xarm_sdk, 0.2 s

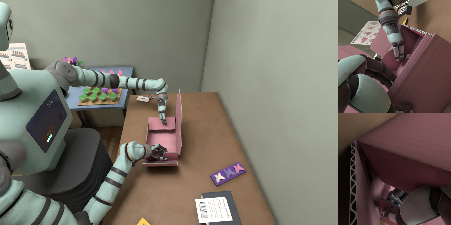R 484 13 24, 73 -28 -63, 26 96 -13, 0, tips 13 33 103, 19 43 104, 4 44 105. L 489 228 61, 20 -34 -92, 9 94 -33, 36, tips 13 -17 104, 17 -65 105, 3 -66 105. Base. Camera 477 -419 725, 4 73 -68, 100 -7 -1
right.set_servo_cartesian([483.9, 12.8, 23.7, -168.2, 50.1, 174.0])
right.set_gripper_position(0)
right.move_thumb(13.2, 32.6, 103.4)
right.move_index(18.6, 42.9, 104.1)
right.move_middle(4.3, 43.9, 104.6)
left.set_servo_cartesian([489.0, 227.7, 61.4, -160.1, 12.4, 179.0])
left.set_gripper_position(382)
left.move_thumb(12.6, -16.7, 104.3)
left.move_index(17.3, -64.6, 105.0)
left.move_middle(3.1, -66.4, 105.0)
base.move(0.0, 0.0, 0.0)

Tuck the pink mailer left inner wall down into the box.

right.set_servo_cartesian([484.7, 9.9, 15.7, -167.4, 53.3, 174.5])
right.move_thumb(15.1, 50.0, 96.0)
right.move_index(16.8, 32.4, 99.0)
right.move_middle(4.1, 39.2, 102.5)
left.set_servo_cartesian([490.6, 228.8, 54.4, -165.4, 13.6, 179.3])
left.set_gripper_position(186)
left.move_thumb(13.6, -21.7, 104.3)
left.move_index(17.3, -59.6, 105.0)
left.move_middle(3.1, -63.5, 105.0)
base.move(-0.1, 0.0, 0.0)
